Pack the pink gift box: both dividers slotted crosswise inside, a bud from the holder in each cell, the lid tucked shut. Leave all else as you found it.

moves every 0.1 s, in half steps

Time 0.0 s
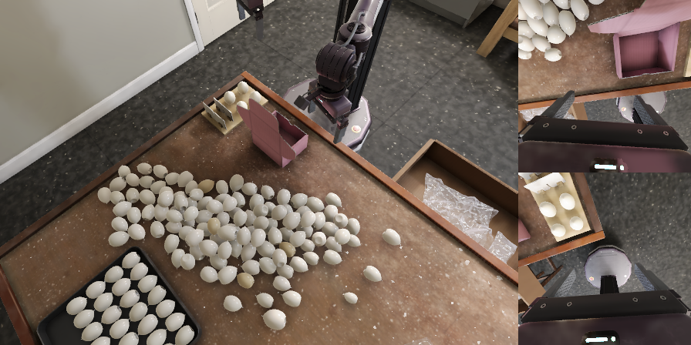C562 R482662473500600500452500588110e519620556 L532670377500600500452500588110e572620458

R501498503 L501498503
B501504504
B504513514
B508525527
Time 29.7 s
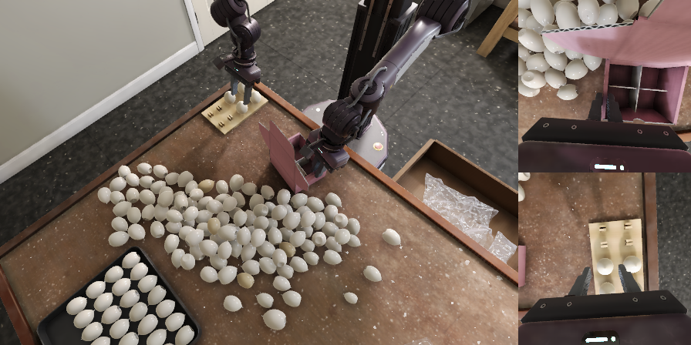C562 R471688422481597482433500574050e470596507 L526692353482598489449500586010e600620421

hold
L502500501
hold
L500500504500498500497
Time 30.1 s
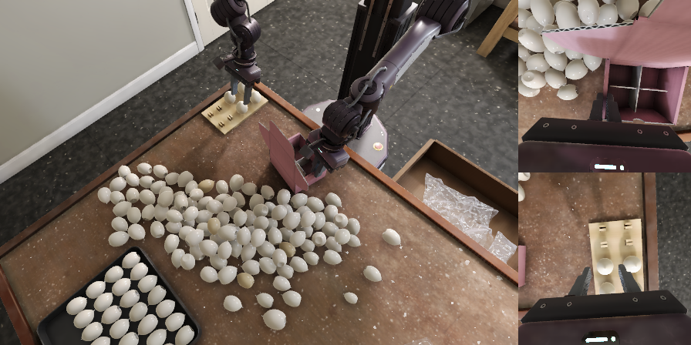C562 R471688423481597482433500574050e470596507 L526692353482598489449500586006e600620420

L495500522500494500500
L487498538500492500500
L483498547500490500505
L482498549500490500500
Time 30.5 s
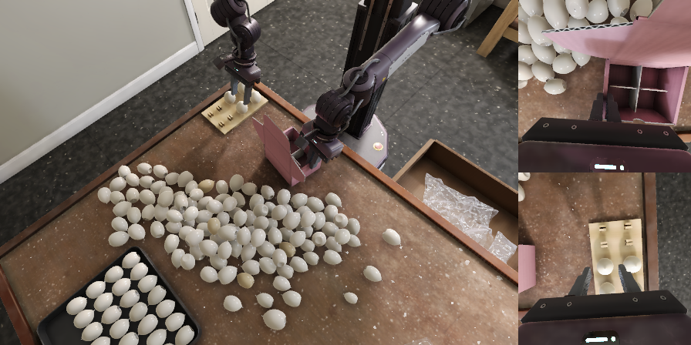C562 R471688423481597482433500574050e470596507 L523692361483598488443500582006e602620423

L483500547500490500500
L483500547500490500500
L483498547500488500500
L484498545500488500500
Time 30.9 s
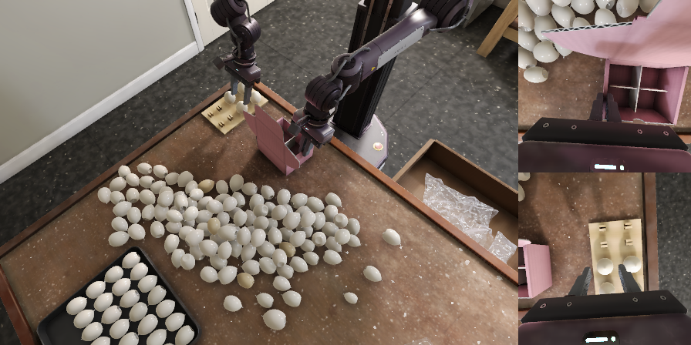C562 R471688423481597482433500574050e470596507 L518692372484598486436500577006e603620425

L482498545500490500500
L484498541500492500500
L493500525500494500500
hold
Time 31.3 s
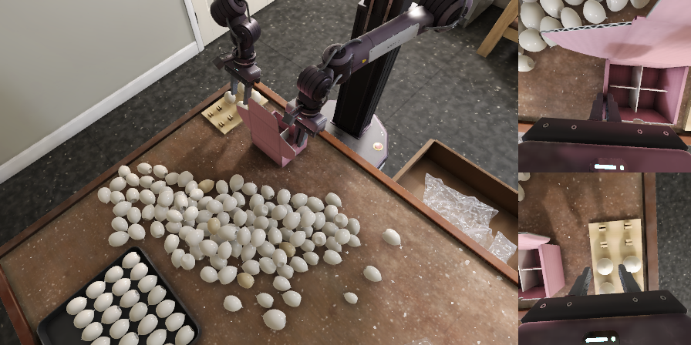C562 R471688423481597482433500574050e470596507 L515692379485598485432501573006e603620425

hold
L503498499
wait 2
L501498498
hold
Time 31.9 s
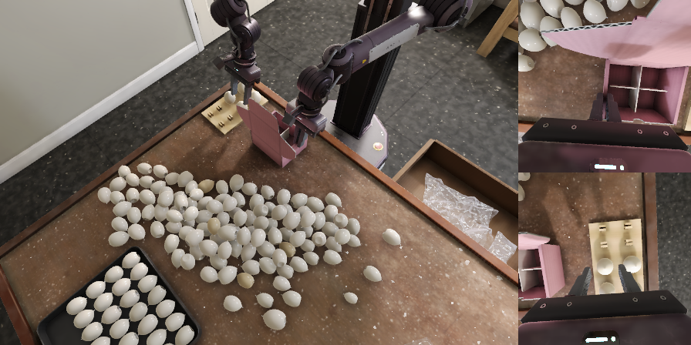C562 R471688423481597482433500574050e470596507 L515692378485598485432501573006e603620425

hold
hold
L502498501500500500528
hold
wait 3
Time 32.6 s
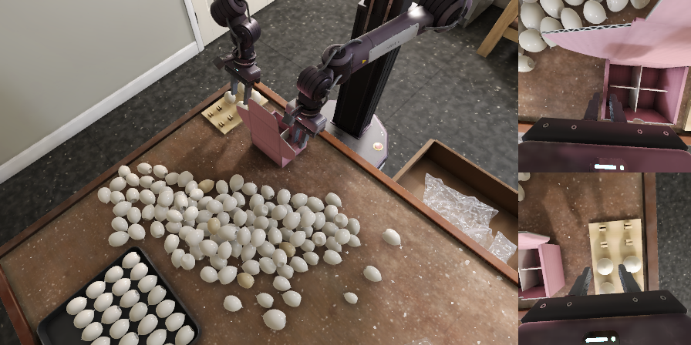C562 R471688423481597482433500574050e470596507 L515692378485598485432501573026e603620425

hold
hold
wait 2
Le509500480
Le516500465
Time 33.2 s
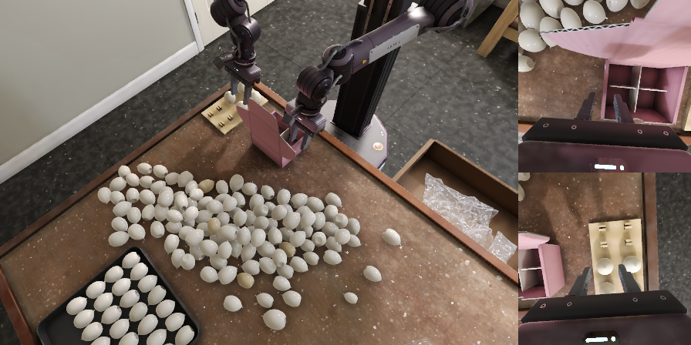C562 R471688423481597482433500574050e470596507 L515692378485598485432501573034e604620424

Le514498464
Le510498467
Le507496466
Le505494465
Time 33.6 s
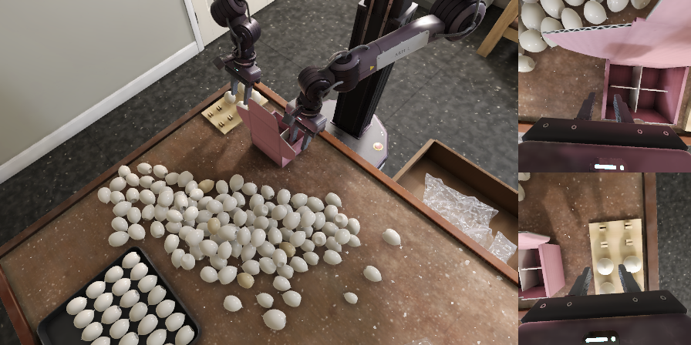C562 R471688422481597482433500574050e470596507 L515692378485598485432501573034e607620416

Le501494463
Le500492461
Le498490460
Le494490460
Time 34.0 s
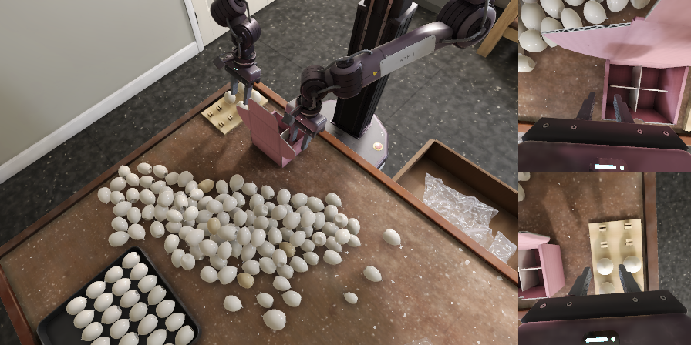C562 R471688423481597482433500574050e470596507 L515692378485598485432501573034e608618407

Le493488457
L500498500e489484456
Le487482455
Le486480452
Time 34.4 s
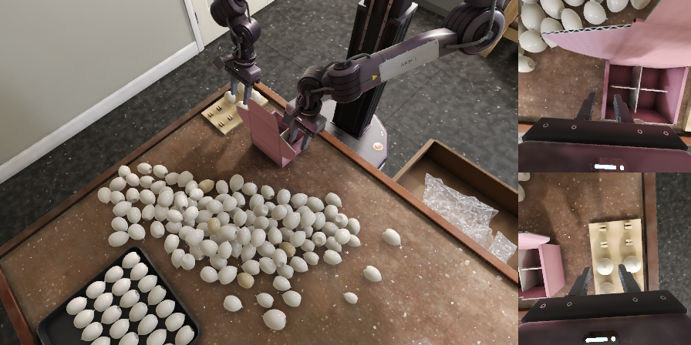C562 R471688423481597482433500574050e470596507 L515692378485598485432501573034e607615397

Le486478452
Le484474453
Le482472452
Le479468453
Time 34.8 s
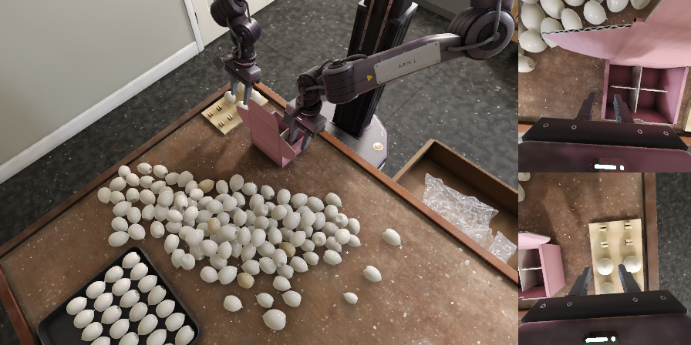C562 R471688422481597482433500574050e470596508 L515692378485598485432501573034e604609386

Le477466454
Le476464456
Le472464459
L501498503e464450449
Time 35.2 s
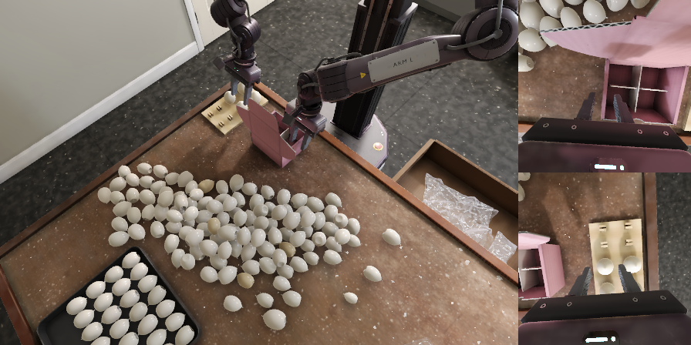C562 R471688422481597482433500574050e470596508 L515692379485598486432500573034e600602377

L502498496500500500500e466454458
L501500503e468458468
L502488501e473460473
L502462501e490470478
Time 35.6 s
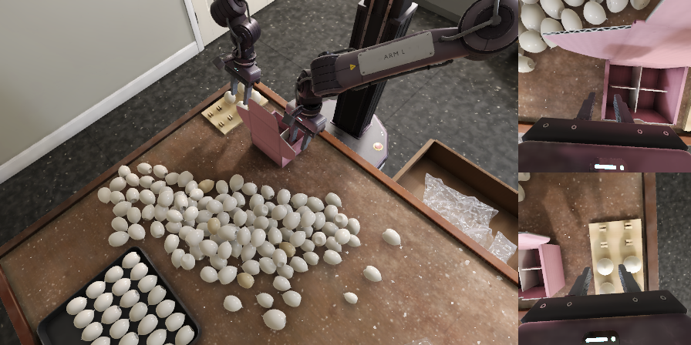C562 R471688422481597482433500574050e470596508 L515691378485598486432500573034e594593369

L512444492e509478480
L530442472503500497500e524476476
L545448454507500494500e534472473
L557458442509500491500e537470475
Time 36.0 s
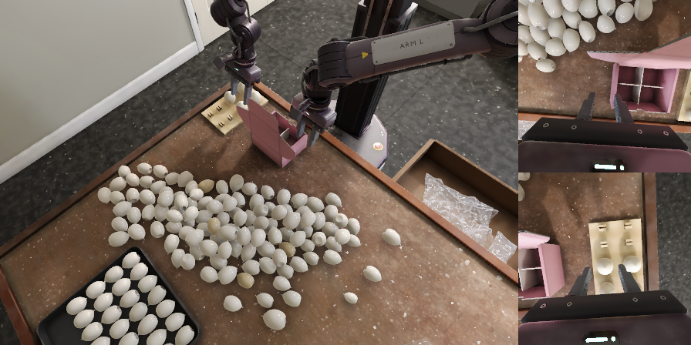C562 R471688423481597482433500574050e470596508 L521679372487598488432500573034e600587364

L562464436509500491500e538468478
L562466436509500491500
L564466436509500491500
L564466436509500491500
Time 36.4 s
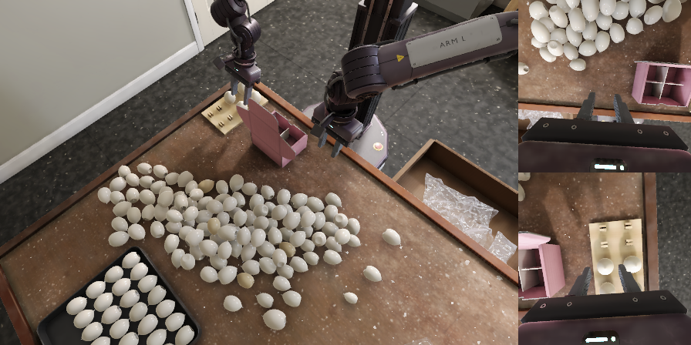C562 R471688422481597482433500574050e470596508 L535672358494600495432500573034e610580359

L558468443507500490500
L547472453506500492500
L532480468504500495500
L515490485
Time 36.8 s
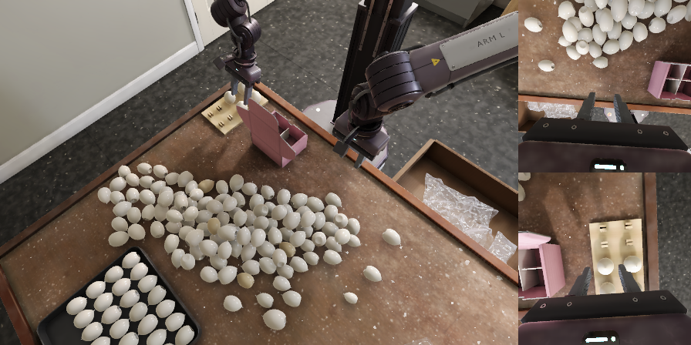C562 R471688422481597482433500574050e470596508 L545666348499600499432500573034e615575357

hold
hold
hold
hold
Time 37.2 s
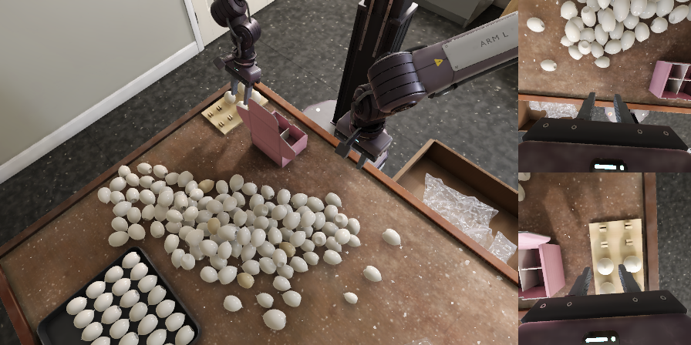C562 R471688422481597482433500574050e470596508 L546666347500600500432500573034e615575357

hold
hold
hold
L500498504
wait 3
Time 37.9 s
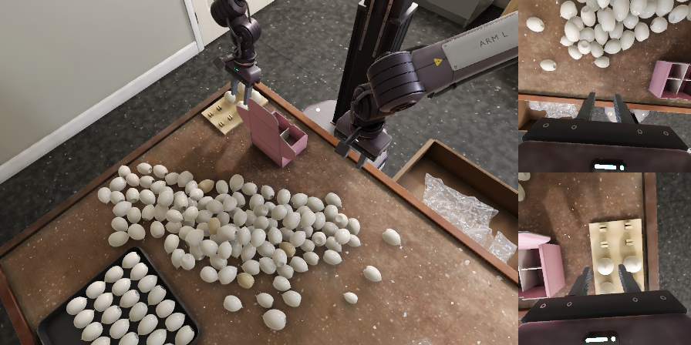C562 R471688422481597482433500574050e470596508 L545666347500600500432500573034e615575357

R501512503
R501528503
R503532503
R501528503
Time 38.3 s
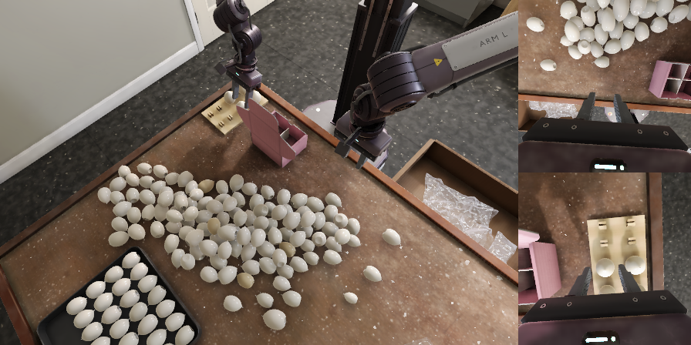C562 R471694423481597483433500574050e471597507 L545666347500600500432500573034e615575357

R499526502
R501524503
R501514503
hold
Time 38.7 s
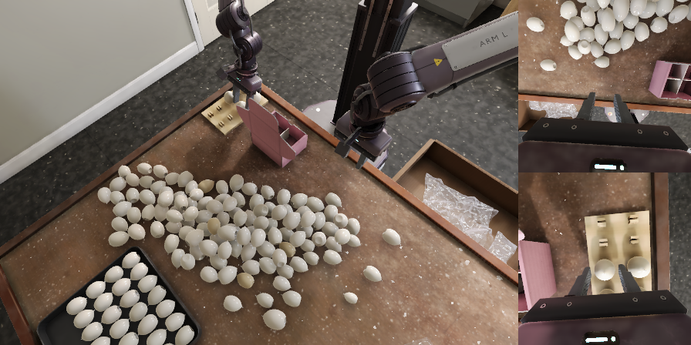C562 R471698423481597482433500574050e472598506 L545666347500600500432500573034e615575357

hold
hold
hold
R499498502
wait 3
R501498503500500500496
hold
R501500503500500500496
hold
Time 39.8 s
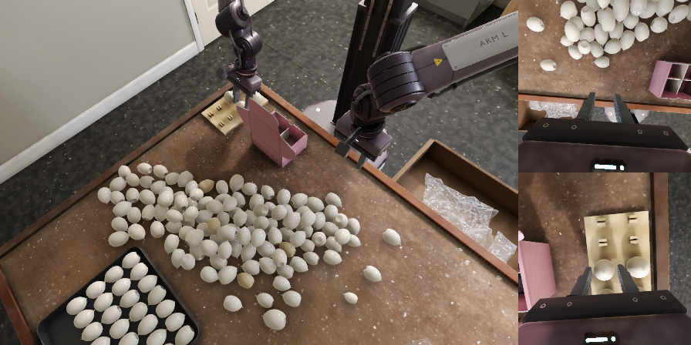C562 R471698423481597483433500574046e472598506 L545666347500600500432500573034e615575357

R501498503500500500496
hold
R499498502500500500496
hold
hold
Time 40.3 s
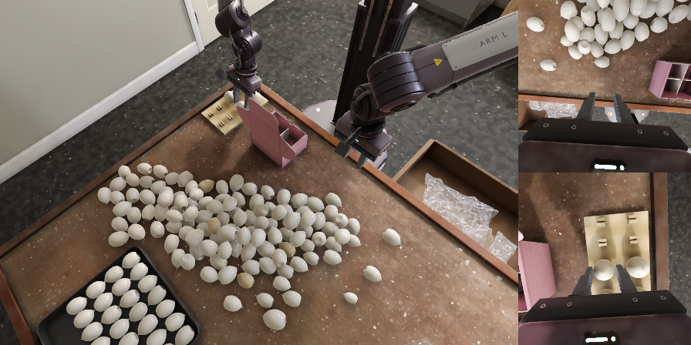C562 R471698423481597483433500574042e472598506 L545666347500600500432500573034e615575357

R502498501500500500496
hold
R502500501498500499496
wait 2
R501498503500500500496
hold
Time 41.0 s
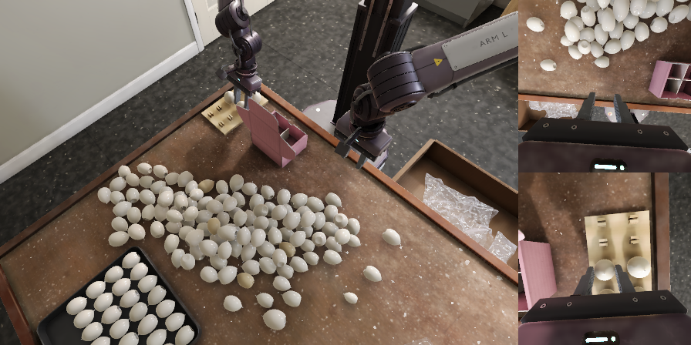C562 R471698423481597482433501574039e472598506 L545666347500600500432500573034e615575357

R499498502
R499498502499500502505
R499484502
R501460503500500500500
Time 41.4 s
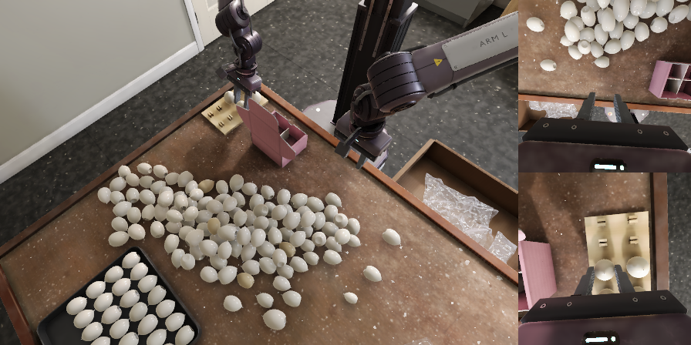C562 R471697423481596482433500574037e472598507 L545666347500600500432500573034e615575357

R504440495
R510430487502500501500e490492487
R523438469505500504500e498502460
R538458445506500505500e517518429
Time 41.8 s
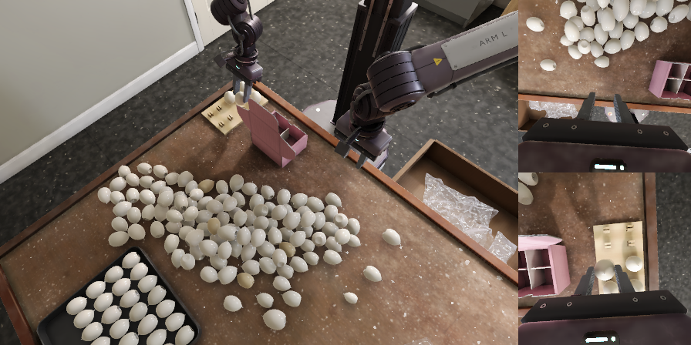C562 R472685421480596483433499574037e470596505 L545666347500600500432500573034e615575357

R548474427508498506500e530524408
R548484423507498508500e539520399
R550492424507500508500e544514397
R549500425509500509500
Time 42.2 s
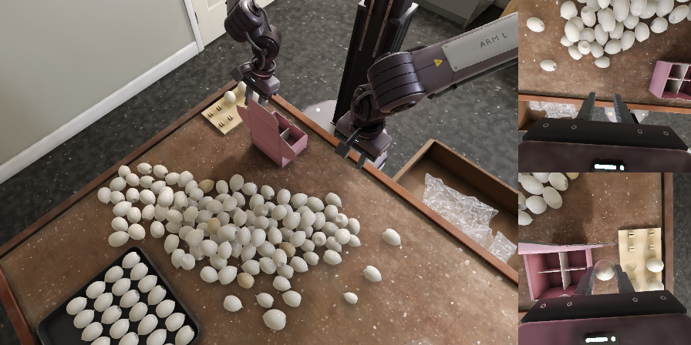C562 R484680402475596489432491573037e479601484 L545666347500600500432500573034e615575357

R541502433509500509500
R533504447507500508500
R521502468
R508498488
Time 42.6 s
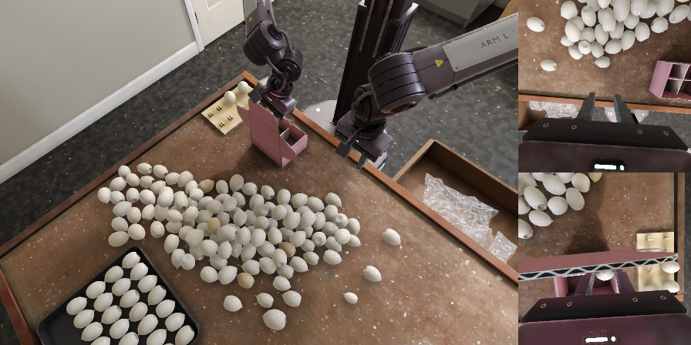C562 R491681390470595495433483572037e488601468 L546666347500600500432500573034e616575357

R499498502500500500500
hold
hold
hold
